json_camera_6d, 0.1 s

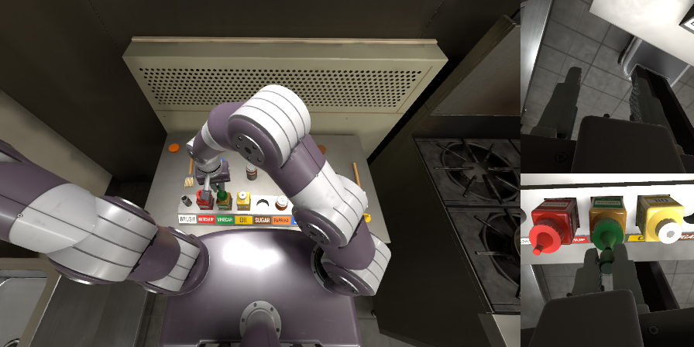R -142 47 693, 0 49 87, 99 -12 7, 14. L -454 164 612, 1 50 87, 97 -23 12, 49. Base. Head 0 60. Camera 1686, 0 -50 -87
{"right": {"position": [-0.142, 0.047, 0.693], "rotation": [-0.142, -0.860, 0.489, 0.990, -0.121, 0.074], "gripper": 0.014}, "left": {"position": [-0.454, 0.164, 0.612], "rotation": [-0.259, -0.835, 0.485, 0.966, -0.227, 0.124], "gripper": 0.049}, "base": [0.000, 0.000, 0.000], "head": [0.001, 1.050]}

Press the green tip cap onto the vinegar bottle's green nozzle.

{"right": {"position": [-0.142, 0.049, 0.696], "rotation": [-0.142, -0.860, 0.489, 0.990, -0.121, 0.074], "gripper": 0.000}, "left": {"position": [-0.454, 0.164, 0.612], "rotation": [-0.259, -0.835, 0.485, 0.966, -0.227, 0.125], "gripper": 0.049}, "base": [0.000, 0.000, 0.000], "head": [0.002, 1.050]}
